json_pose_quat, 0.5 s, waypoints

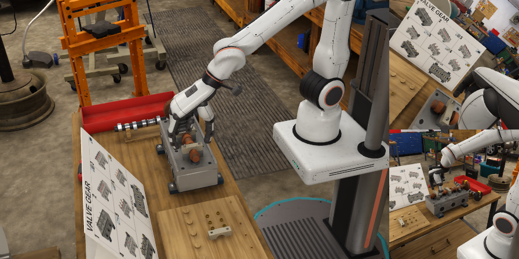R 539 89 167, -1 0 -100, 100 1 -1, 51, tips 21 17 177, 22 116 178, 9 62 105, -14 57 94, -30 55 84. Base. Camera 759 1172 958, -17 -81 -56, -97 24 -5
{"arm": {"position": [0.539, 0.089, 0.167], "rotation": [0.002, -0.705, -0.710, 0.002], "gripper": 0.051, "thumb": [0.021, 0.017, 0.177], "index": [0.022, 0.116, 0.178], "middle": [0.009, 0.062, 0.105], "ring": [-0.014, 0.057, 0.094], "little": [-0.030, 0.055, 0.084]}, "base": [0.000, 0.000, 0.000]}

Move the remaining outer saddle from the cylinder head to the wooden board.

{"arm": {"position": [0.539, 0.089, 0.156], "rotation": [-0.002, -0.705, -0.709, 0.003], "gripper": 0.050, "thumb": [0.021, 0.018, 0.177], "index": [0.022, 0.114, 0.178]}}
